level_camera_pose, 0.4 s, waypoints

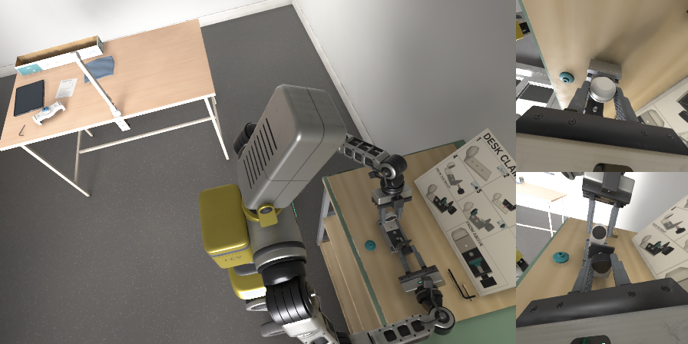R 360 1032 284, -12 23 97, 87 -45 21, 31. L 331 1029 402, 10 91 -41, 97 0 24, 44. Base. Camera 1106, -10 86 51, 99 11 0
R590758321488523597587455521031 L583757351510591459597500524044 B500500500

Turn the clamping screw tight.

R590758321464523590585548522000 L583757351510591459597500522033
